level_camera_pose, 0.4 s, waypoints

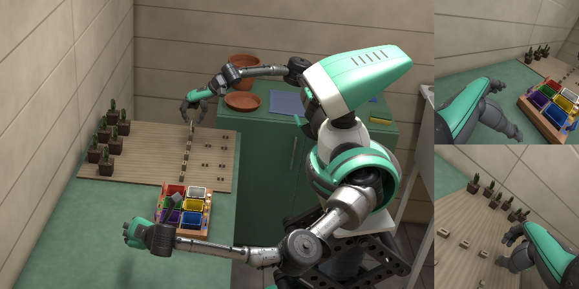R -15 977 1752, -9 100 0, -99 -9 12, 26, tips 15 26 125, 24 67 125, 6 68 126, -10 40 66, -22 39 59. L -95 981 1133, 28 72 64, 91 0 -41, 96, tips 15 12 123, 21 -106 124, 4 -106 125, -13 -107 122, -28 -104 102. Base. Camera 1964, 4 52 85, 100 -7 0
R496744688491600500401491512026t500500500i500500500m500500500r500500500l500500500 L476745533528572564591500459096t500500500i500500500m500500500r500500500l500500500 B500500500

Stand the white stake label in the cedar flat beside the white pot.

R494749701491600501401490511026i500499500r500501500
